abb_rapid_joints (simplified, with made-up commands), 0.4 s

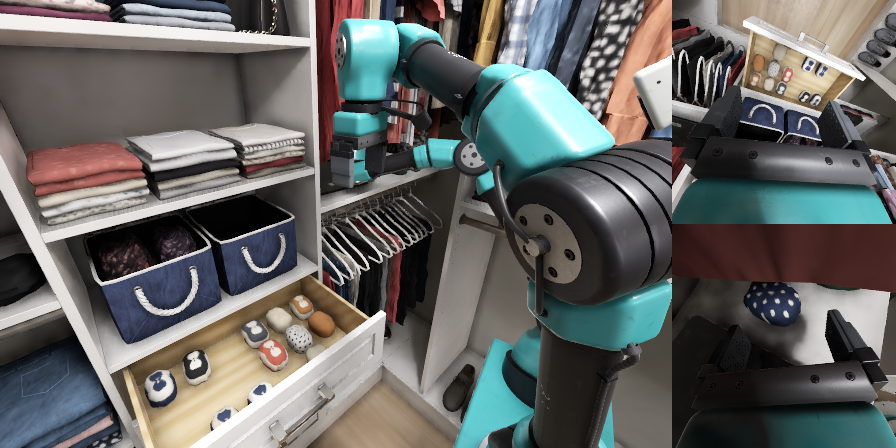R joints -7 36 77 -88 81 -69, 753 -409 1247, 24 -87 -42, -97 -24 -5, 94. L joints -40 7 81 -16 105 37, 417 165 1410, 0 0 -100, 0 100 0, 94. Camera 132 618 1572, 53 -72 -45, -80 -60 0
T_ROB_R: MoveAbsJ [-6.5,36.0,77.4,-87.8,80.9,-69.2], v10, fine, tool0;
T_ROB_R: g_MoveTo 94.0;
T_ROB_L: MoveAbsJ [-39.9,6.5,80.6,-15.8,105.4,37.4], v10, fine, tool0;
T_ROB_L: g_MoveTo 94.0;

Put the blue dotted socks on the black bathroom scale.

T_ROB_R: MoveAbsJ [-4.1,40.8,62.9,-76.5,78.8,-90.4], v150, fine, tool0;
